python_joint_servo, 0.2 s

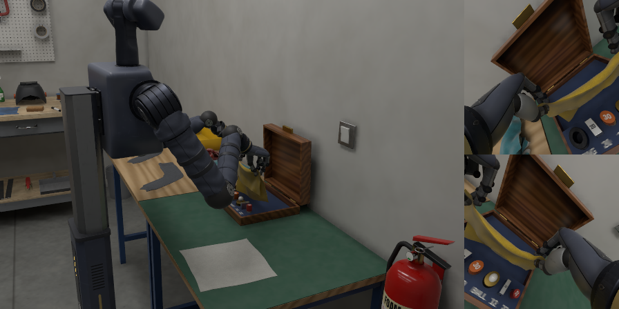R joints 28 11 -48 105 -5 -82 45, 544 -16 1006, 17 1 -98, 98 8 17, 0, tips 15 33 125, 23 46 124, 6 48 125, -10 42 60, -21 40 54. L joints 18 23 -22 109 17 -70 17, 567 172 1005, 16 -4 -99, -97 20 -17, 1, tips 15 -32 124, 23 -46 124, 6 -51 124, -10 -41 60, -22 -40 55. Torso joints 851. Camera -332 -1385 1607, 46 83 -31, 88 -48 1
right.servo_j([0.489, 0.195, -0.833, 1.835, -0.083, -1.431, 0.794])
right.gripper.move(0.000)
right.move_thumb(0.015, 0.033, 0.125)
right.move_index(0.023, 0.046, 0.124)
right.move_middle(0.006, 0.048, 0.125)
right.move_ring(-0.010, 0.042, 0.060)
right.move_little(-0.021, 0.040, 0.054)
left.servo_j([0.307, 0.406, -0.376, 1.903, 0.297, -1.223, 0.302])
left.gripper.move(0.001)
left.move_thumb(0.015, -0.032, 0.124)
left.move_index(0.023, -0.046, 0.124)
left.move_middle(0.006, -0.051, 0.124)
left.move_ring(-0.010, -0.041, 0.060)
left.move_little(-0.022, -0.040, 0.055)
torso.move(0.851)

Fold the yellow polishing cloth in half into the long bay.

right.servo_j([0.450, 0.200, -0.849, 1.800, -0.118, -1.367, 0.818])
right.move_thumb(0.015, 0.040, 0.123)
right.move_index(0.022, 0.044, 0.123)
right.move_middle(0.006, 0.047, 0.124)
right.move_little(-0.021, 0.041, 0.054)
left.servo_j([0.269, 0.403, -0.383, 1.865, 0.275, -1.148, 0.298])
left.gripper.move(0.000)
left.move_thumb(0.015, -0.035, 0.123)
left.move_index(0.023, -0.044, 0.123)
left.move_little(-0.021, -0.041, 0.054)
